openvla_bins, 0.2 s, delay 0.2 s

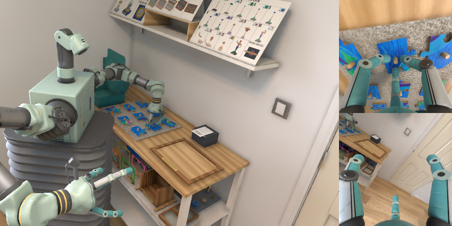R -160 210 810, 67 -6 74, 70 38 -60, 142, tips 0 -82 147, 71 41 147, -71 41 147. L -100 64 1760, -13 89 45, -46 34 -82, 27, tips 0 20 147, 19 -11 146, -20 -11 146. Base. Camera 1710, 12 -89 -44

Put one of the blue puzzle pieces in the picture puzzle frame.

128 128 128 128 128 128 255 128 128 128 128 128 128 128 128 128 128 128 128 128 128 128 25 128 126 128 126 130 128 130 129 128 128 128 128
